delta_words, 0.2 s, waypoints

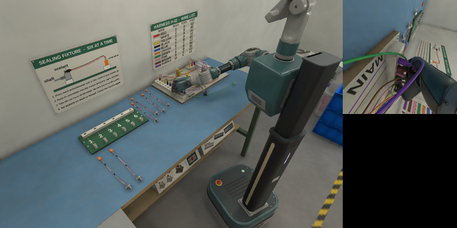R 14 759 1156, -56 46 68, -75 7 -66, 2, tips 18 34 106, 19 58 107, 7 43 69, -10 42 61, -21 40 56. Base. Camera 1608, -1 65 76, 100 1 0

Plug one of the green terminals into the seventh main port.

R right 7 up 12 near 10 tipaway 0 open 8t500495501i498507501m499501508r500500502l500500502 B500500500
